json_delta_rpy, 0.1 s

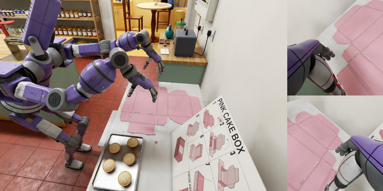R 697 -139 159, -11 2 -99, 99 12 -10, 96, tips 15 -12 123, 21 106 124, 4 106 125, -13 107 122. L 725 197 117, -14 2 -99, -97 18 14, 96, tips 15 12 123, 21 -106 124, 4 -106 125, -13 -107 122. Base. Camera 777 -663 593, -10 77 -63, 99 13 0

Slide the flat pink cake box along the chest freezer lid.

{"right": {"position": {"x": 5.6, "y": -17.7, "z": -9.3}, "rotation": {"roll": -0.5, "pitch": 0.3, "yaw": 0.6}}}
